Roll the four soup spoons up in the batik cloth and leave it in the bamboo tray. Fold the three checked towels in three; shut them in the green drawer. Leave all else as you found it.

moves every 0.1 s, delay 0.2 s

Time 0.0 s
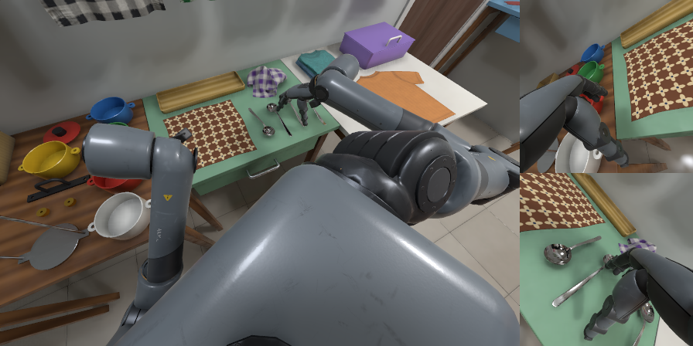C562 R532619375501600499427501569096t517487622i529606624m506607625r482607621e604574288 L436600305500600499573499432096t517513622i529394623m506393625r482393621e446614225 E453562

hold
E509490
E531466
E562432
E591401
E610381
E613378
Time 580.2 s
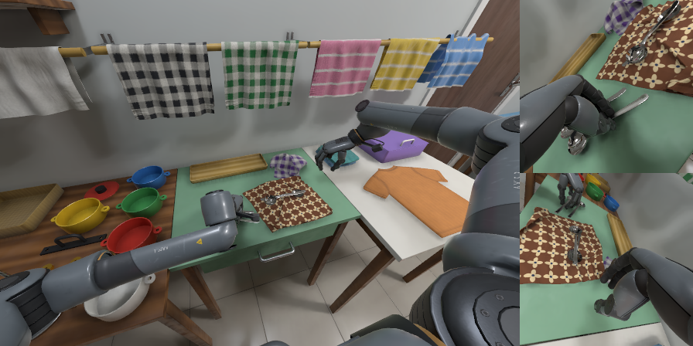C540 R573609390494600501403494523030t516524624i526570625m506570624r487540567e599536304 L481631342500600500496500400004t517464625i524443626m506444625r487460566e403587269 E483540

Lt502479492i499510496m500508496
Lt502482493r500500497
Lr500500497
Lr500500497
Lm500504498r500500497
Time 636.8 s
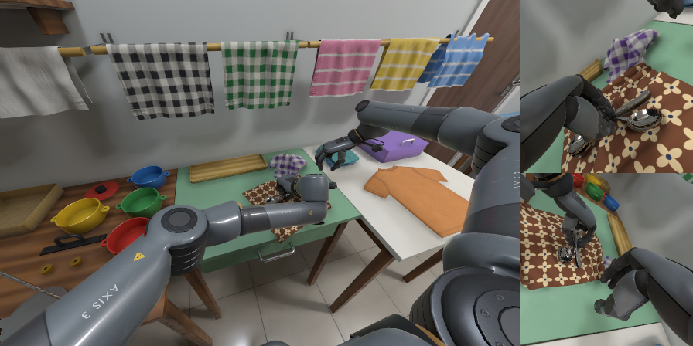C540 R573609390494600501403494523030t516524624i526570625m506570624r487540567e599536304 L528629368493599515541517410011t517467624i525439625m506439625r487460566e466570288 E483540

Lm500496500
Lt500502500i500498500
hold
Lt500499500
Lt500504500i500495500m500495500
Lt500505500i501494500m500494500
Lt500505500
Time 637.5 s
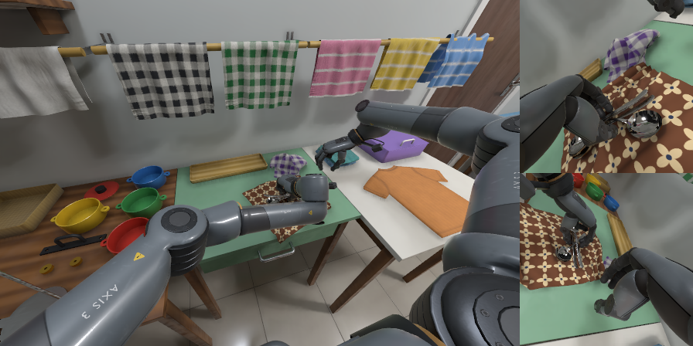C540 R573609390494600501403494523030t516524624i526570625m506570624r487540567e599536304 L528629368493599515541517410023t517473624i525434625m506434625r487460566e466570288 E483540

hold
hold
hold
L500499499t500503500i500497500m500497500
L500496499e499494502
L500491500e498489503
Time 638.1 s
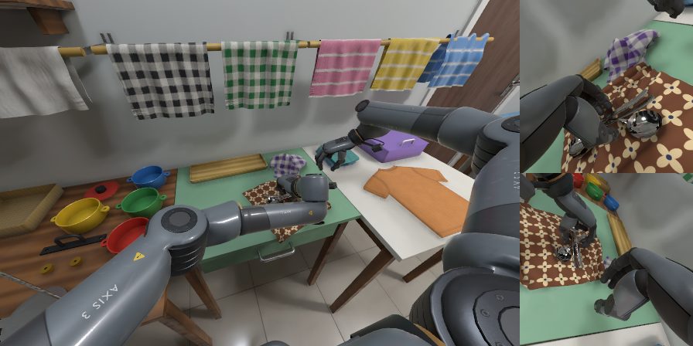C540 R573609390494600501403494523030t516524624i526570625m506570624r487540567e599536304 L528629368493599515541517410034t517478624i526428625m506428625r487460566e466570288 E483540

L499487500e497484505
L499488499e497485504
hold
hold
L500500500
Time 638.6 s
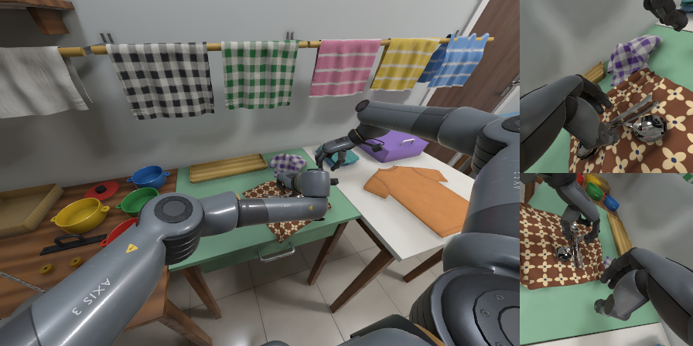C540 R573609390494600501403494523030t516524624i526570625m506570624r487540567e599536304 L528625368493599516541517410039t517481624i526425625m506425625r487460566e465564290 E483540

hold
L499495500499502500500
L497487500498505499500e488483506
L493481501496508499500i500501500e480472507
L489480502495512499500t500499500e473475507
L487485501495515499500i500502500m500501500e469484506
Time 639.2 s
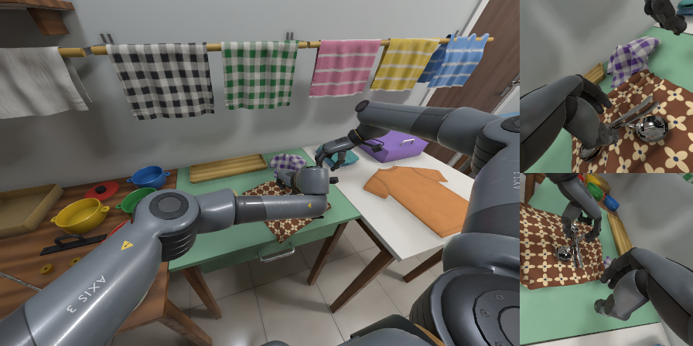C540 R572609390494600501403494523030t516524624i526570625m506570624r487540567e599536304 L527622368494599514538516409039t517481624i526425625m506425625r487460566e463561291 E483540

L485492501497516499500i500501500e468490505
L484498501498516499500t500499500i500501500m500501500e468493503
L484501501499516500500m500501500
L483500501499516500500t500499500
L482499501499516500500
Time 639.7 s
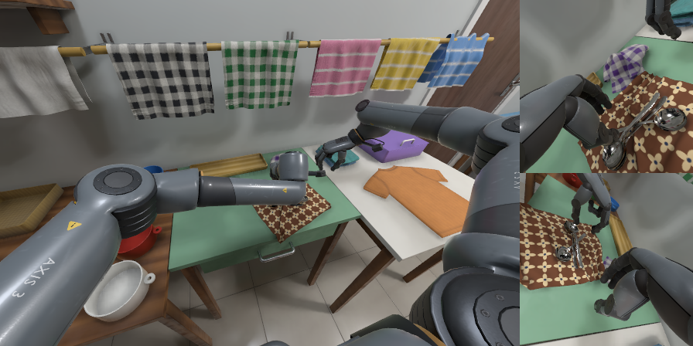C540 R573608390494600501403494523030t516524624i526570625m506570624r487540567e600536304 L520615369498600509512509401037t517480624i526427625m506426625r487460566e447551294 E483540

L481500502499516500500t500498500i500502500m500502500
L480501502499517500500t500499500i500501500m500501500
L479500502499517500500t500498500i500502500m500502500
L477500502499516500500t500499500i500501500m500501500e474493493
L476500502498516500500e478491493
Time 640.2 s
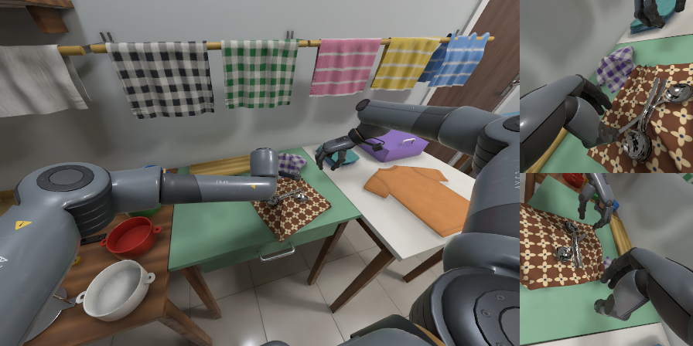C540 R573608390494600501403494523030t516524624i526570625m506570624r487540567e600536304 L511615370501600509481509402034t517479624i526428625m506428625r487460566e431550292 E483540

L476501502498516500500e480493493
L475501503499516500500t500499500e482493493
L473500503499516500500
L473500503499516500500i500501500m500501500
L475500503499514500500
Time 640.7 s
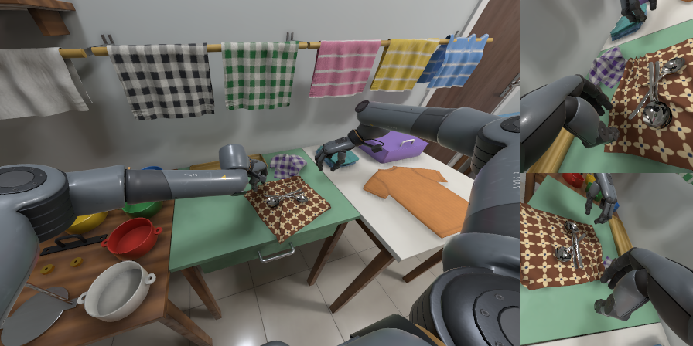C540 R573609390494600501403494523030t516524624i526570625m506570624r487540567e599536304 L498617371503600506452507412032t517478624i526429625m506429625r487460566e419547289 E483540

L479500502499511500500
L484500501499509501500
L490500501
L496500501500502500500
hold
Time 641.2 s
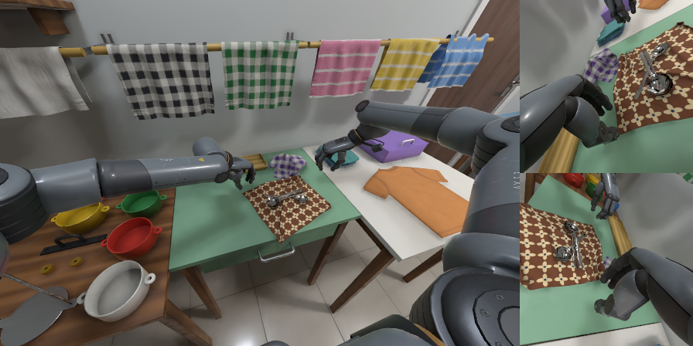C540 R573609390494600501403494523030t516524624i526570625m506570624r487540567e600536304 L486616372504600504433506426031t517477624i526430625m506430625r487460566e413545286 E483540

hold
R496500498500504500500t500497500i500502500m500502500
R491500495500508499500m500503500
R486499491500512499500t500493500i501507500m500507500
R483500489500515499500t500498500i500502500m500502500 L500499499
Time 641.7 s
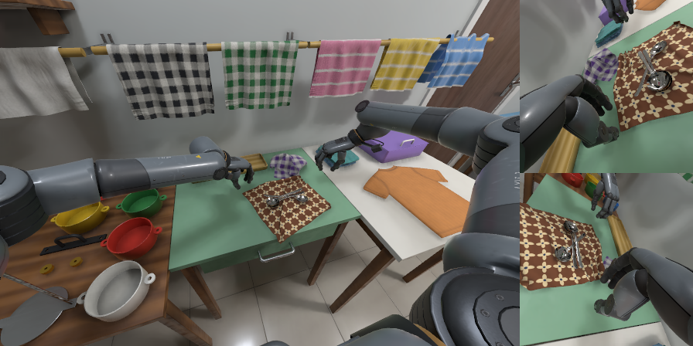C540 R572609389494600501403494525031t516523624i526571625m506571624r487540567e600536303 L485616372504600504432506427031t517477624i526430625m506430625r487460566e412545285 E483540

R482501488499516499500t500494500i501506500m500506500
R481502488499516499500t501498500i500502500m500502500
R482503489500517499500t501493500i501507500m500507500
R482504489500517499500t500498500i500501500m500501500
R482505488500517499500t500493500i501506500m500506500
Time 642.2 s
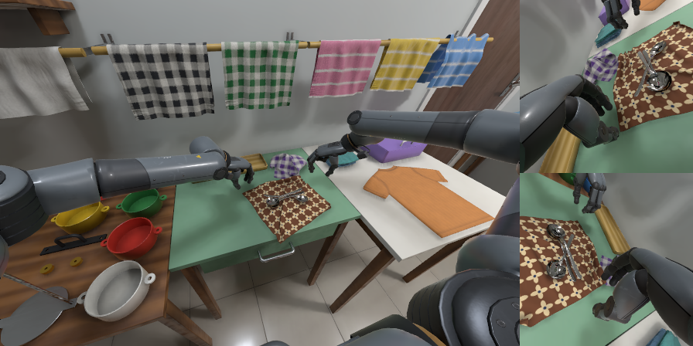C540 R563610384496600501414496550045t517516624i526578625m506578625r487540567e606531295 L485616372504600504432506427031t517477624i526430625m506430625r487460566e412545286 E483540

R483506489500517499500t500498500i500502500m500502500
R483507489500517500500t500493500i501507500m500507500
R483508489499517500500t500498500i500502500m500502500
R482509488499517500500t500493500i501506500m500506500
R483511489500517500500t500498500i500502500m500502500
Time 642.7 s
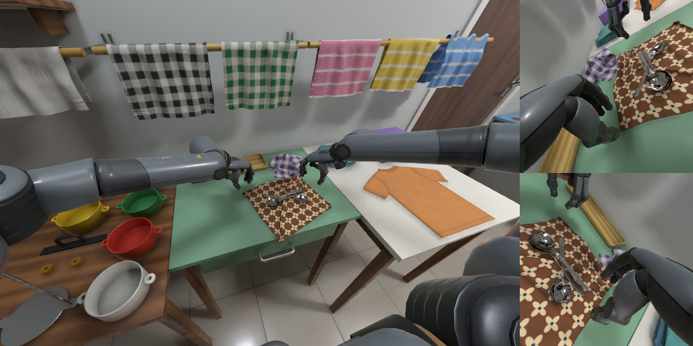C540 R554613379498600502434498575058t517510624i527584625m506584625r487540567e609529289 L485616372504600504432506427031t517477624i526430625m506430625r487460566e413545286 E483540

R485515490500515500500t500493500i501507500m500507500
R487519491500513500500t500489500i501510500m500511500
R490518494501510500500t500485499i501511500m500514500
R494515496501506501500m500510500
R497508498i500504500
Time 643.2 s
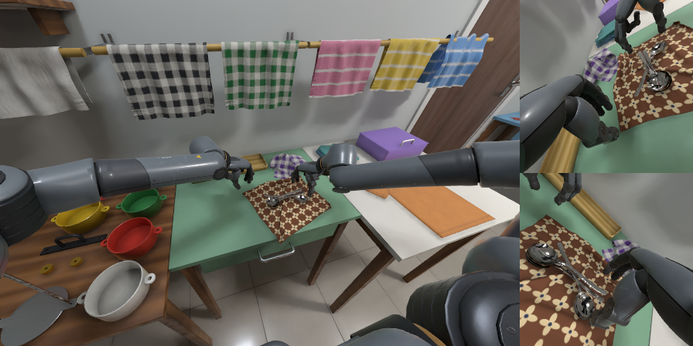C540 R545621373500600501458499591077t517500624i528594625m506594625r487540567e609532291 L485616372504600504432506427031t517477624i526430625m506430625r487460566e412545286 E483540

R500502499500501500500i500503500
hold
R500500500
R500501500
R500505500
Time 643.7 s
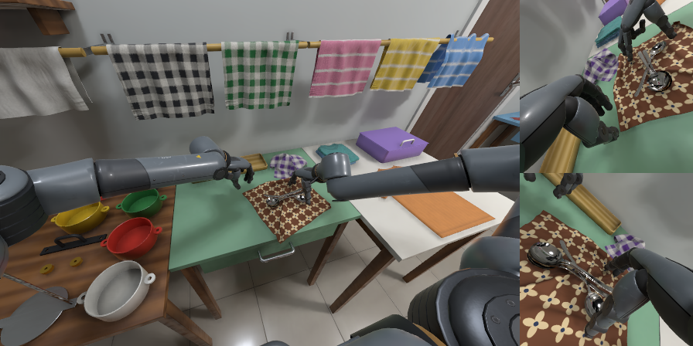C540 R544625372499600502463498593096t517490623i529602625m506604625r487540567e608534293 L485616372504600504432506427031t517477624i526430625m506430625r487460566e412545286 E483540

R500509500
R500510500
R500509500
R500507500
R500505500t500503501i500500499m500498500
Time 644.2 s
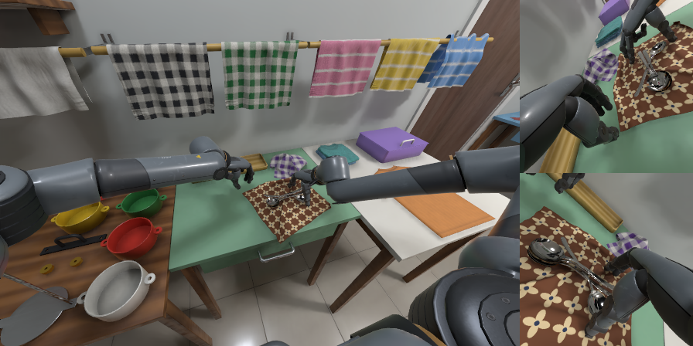C540 R544628372500600502463498593096t517490623i529601625m506604625r487540567e608535294 L485616372504600504432506427031t517477624i526430625m506430625r487460566e412545286 E483540

R499502501i500502499
R499500503t500505501i500500499
R499500503t500502500i500502499
R498500503t500505501i500501500m500497500r500500498
R498500504t500506501i500500499m500496500r500500497
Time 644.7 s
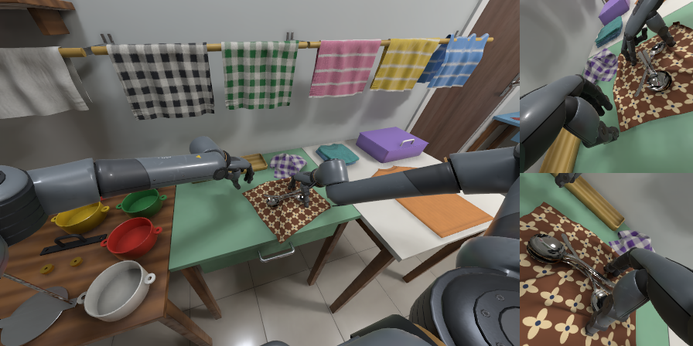C540 R543630373500600502463498593091t517493624i528598626m506602625r487540567e607536295 L485616372504600504432506427031t517477624i526430625m506430625r487460566e412545286 E483540

R499500504t500506501r500500497
R499501503t500505501m500498500r500500497
R499501503t500504501i500499500m500498500r500500497
R499501503t500504500m500498500r500500497
R499501504r500500497
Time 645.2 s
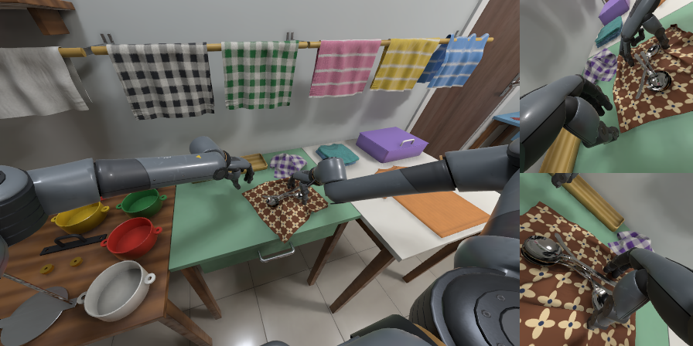C540 R543630375500600502463498593082t517499624i528597625m506598625r487540563e606536297 L485616372504600504432506427031t517477624i526430625m506430625r487460566e412545286 E483540

R499501504i500499500r500501498
R499501504t500503500i500498500m500498500r500501498
R499501503t500504500
R499501503i500498500m500498500r500501499
R499501503t500504500m500498500
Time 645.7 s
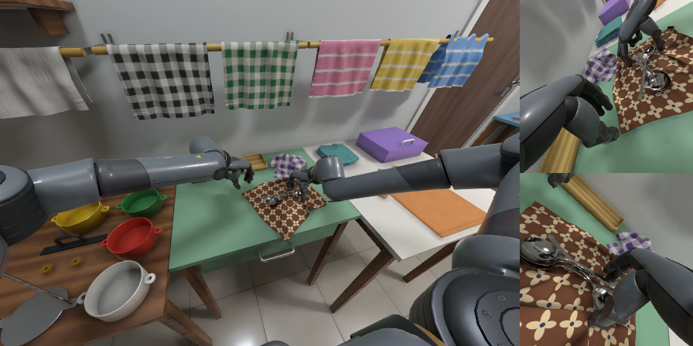C540 R542630377500600502463498593077t517501624i528595626m506595625r487541559e605536298 L485616372504600504432506427031t517477624i526430625m506430625r487460566e412545286 E483540

R498501504i500498500m500498500
R498501504t501504500m500498500
R499501503i500498500m500498500
R500501502t501504500m500498500
Rt500504500i500498499m500498500
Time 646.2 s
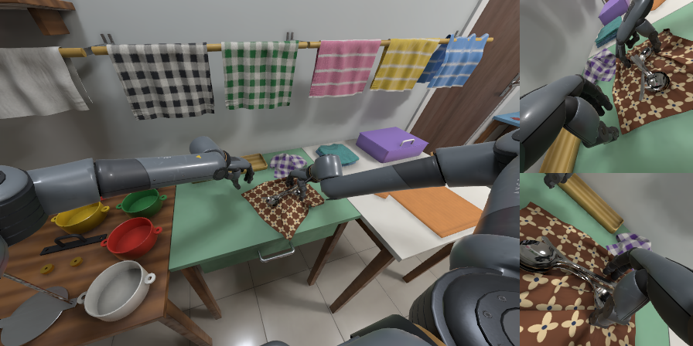C540 R541630378500600502463498593071t516504624i528592626m506592624r487542558e604536300 L485616372504600504432506427031t517477624i526430625m506430625r487460566e412545286 E483540

Rt500504500i500498499m500498500
Rt500505500i500498500m500497500
Rt500505500i500497500m500497500
Rt500505500i500497500m500497500
Rt500505500i500497500m500497500
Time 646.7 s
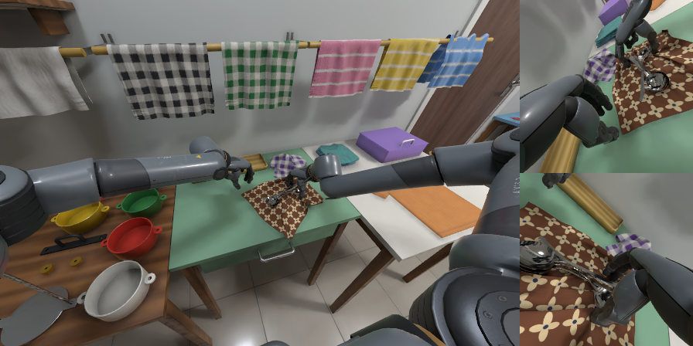C540 R541630379500600502463498593065t517507624i527589625m506589624r487542558e604536300 L485616372504600504432506427031t517477624i526430625m506430625r487460566e412545286 E483540

Rt501506500i500497500m500496500
Ri500497500
Rt501506500i500497500m500496500
Ri500497500m500496500
Rt500506500i500497500
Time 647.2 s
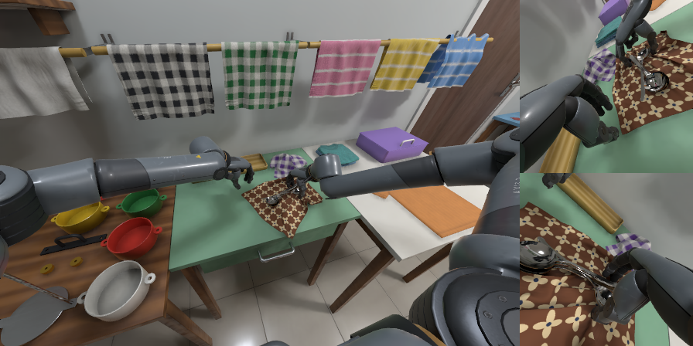C540 R541630379500600502463498593057t517511624i527584625m506585625r487542558e604536300 L485616372504600504432506427031t517477624i526430625m506430625r487460566e412545286 E483540

Rt500506499i500497499m500496499
Ri500497499
Rt500505500i500497500m500496500
Rt500503500
Rt500502500r500500501
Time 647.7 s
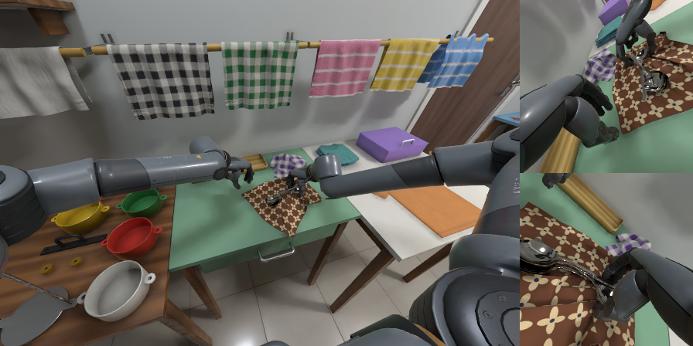C540 R541630379500600502463498593047t517517623i527579624m506581624r487542558e604536300 L485616372504600504432506427031t517477624i526430625m506430625r487460566e412545286 E483540

Rr500499502
Rt500501500r500499503
Rr500499503
Rt501500500i500501500m500499500r500500503
R501500499t500499500r500500503
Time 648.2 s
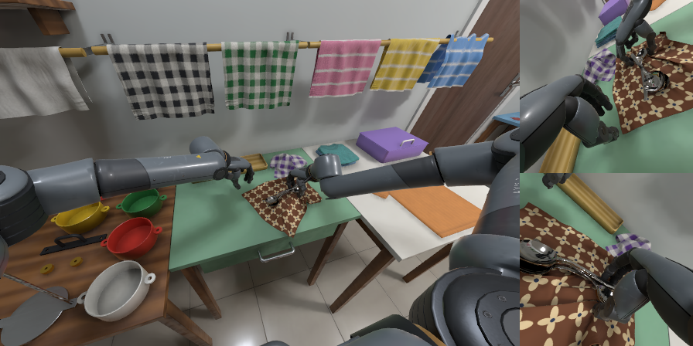C540 R541630379500600502463498593046t517517623i526578625m506580625r487541560e604536300 L485616372504600504432506427031t517477624i526430625m506430625r487460566e412545286 E483540

R500499500t500496500i500503500m500502500r500499504
Rt500498500i500501500m500499500r500499504
R500499501
R500499501t500501500i500499500
Rt500502500
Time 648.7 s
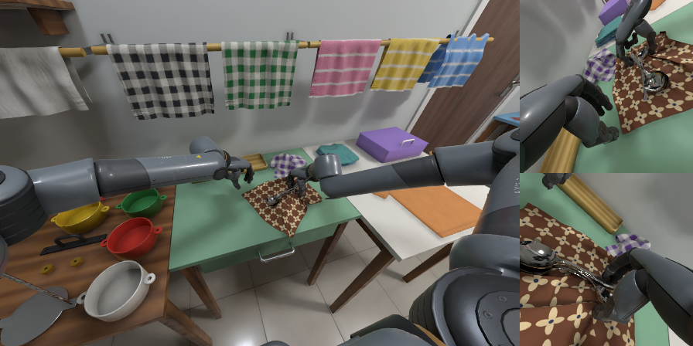C540 R541630379500600502463498593050t517514624i527580625m506581625r487540566e604536300 L485616372504600504432506427031t517477624i526430625m506430625r487460566e412545285 E483540

R500500501t500506500i500498500m500498500r500500499
Rt500509499i500496500m500496499r500500497
Rm500496499
Rt501507499i500496500m500495499r500500497
Rt501506500r500500497
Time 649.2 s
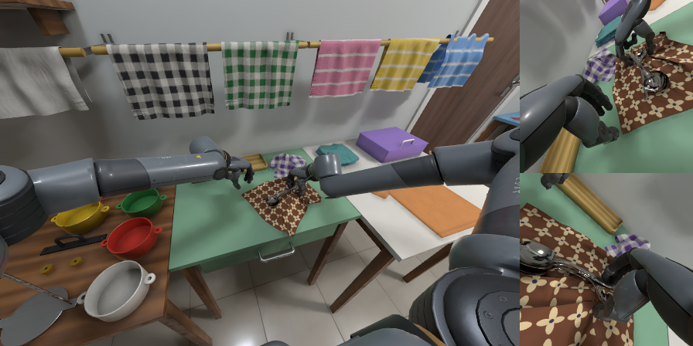C540 R541629379500600502463498593044t517517623i526578625m506579625r487540566e604536300 L485616372504600504432506427031t517477624i526430625m506430625r487460566e412545286 E483540

Rt500506500i500497500m500495500r500500497
Ri500497500m500496500r500500497
R500500500t500502500i500498500r500500497
Rr500501499
Ri500499500m500497500
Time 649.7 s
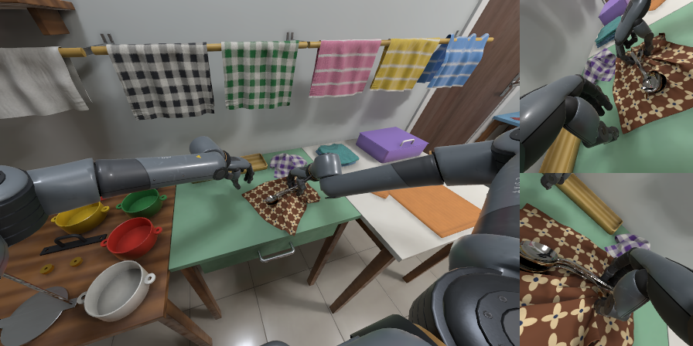C540 R541629379500600502463498593034t517524623i526573625m506575624r487540561e604536300 L485616372504600504432506427031t517477624i526430625m506430625r487460566e412545286 E483540

Rr500501501
R500499500t499500500i500500499r500500503
R500497500t500499500i500501500m500498500r500499505
R500496500500499500500t500498500r500500506
R499495500t500498500r500500504
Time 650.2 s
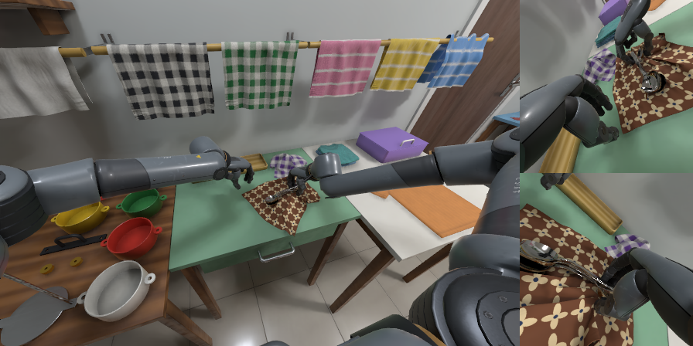C540 R541629380500600502463498593033t517523623i526571624m506574625r487541561e604536300 L485616372504600504432506427031t517477624i526430625m506430625r487460566e412545286 E483540

R499494500500498500500
R499494501500498500500
R498496503500496500500
R497498504500495500500
R497499504500495500500
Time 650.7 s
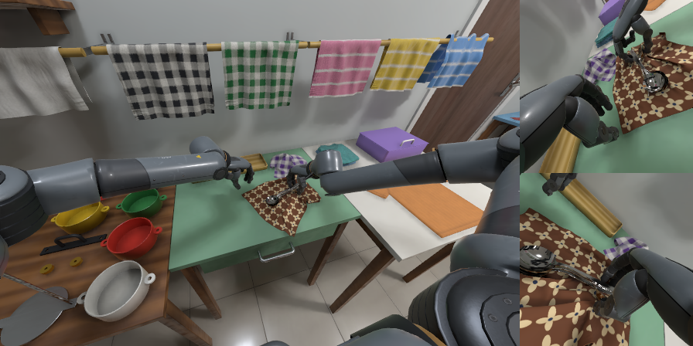C540 R541627380499600502461498592036t517520624i526573625m506573625r487540566e604535299 L485616372504600504432506427031t517477624i526430625m506430625r487460566e412545286 E483540

R498500504500495500500
R498500504500496500500
R498501503500497500500t500501500
R498501503500498500500
R499500502500498500500
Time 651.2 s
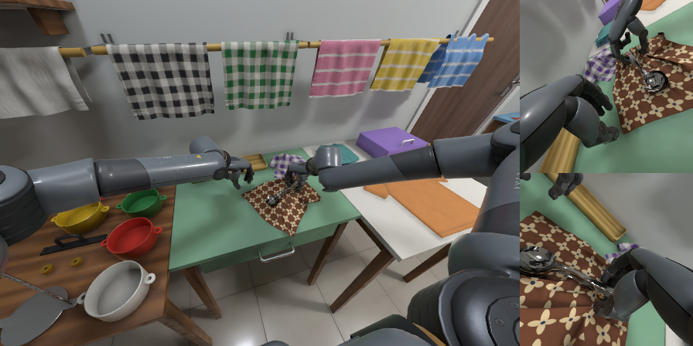C540 R540626382499600502453498588036t517520624i526573625m506572625r487540566e602534301 L485616372504600504432506427031t517477624i526430625m506430625r487460566e412545286 E483540

R500500501500499500500
R500500500
hold
hold
hold
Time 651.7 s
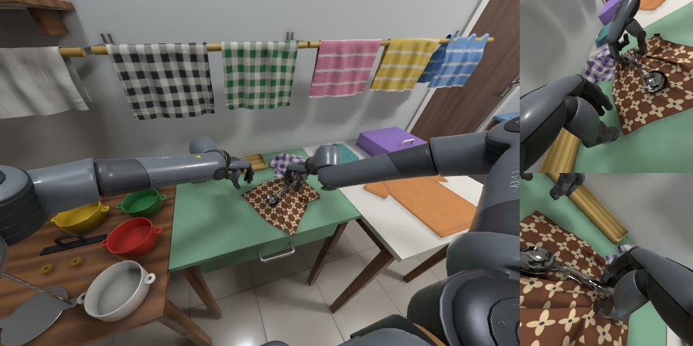C540 R539626383499600502450498587035t517520624i526573625m506572625r487540566e601533302 L485616372504600504432506427031t517477624i526430625m506430625r487460566e412545286 E483540

hold
R499500501t499500500i500501500m500501500
R498499503t500499500i500502500m500503500
R498499503t500498500i500502500
R498499503t500498500i500502500
R498499504t500498500i500502500m500501500
R498499504t500498500i500502500m500502500
